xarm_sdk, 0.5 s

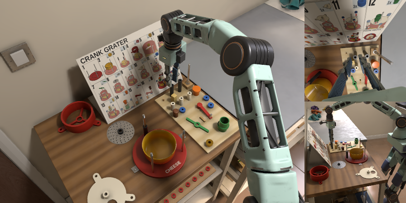R 633 -218 116, 0 0 -100, 18 -98 0, 27. Base. Camera 48 268 889, 54 -35 -77, -59 -81 -5
arm.set_servo_cartesian([633.3, -218.5, 115.9, -179.8, -0.2, 10.3])
arm.set_gripper_position(168)
base.move(0.0, 0.0, 0.0)

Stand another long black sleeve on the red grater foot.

arm.set_servo_cartesian([633.5, -217.7, 93.8, -179.8, -0.2, 10.3])
base.move(0.0, -0.1, 0.0)
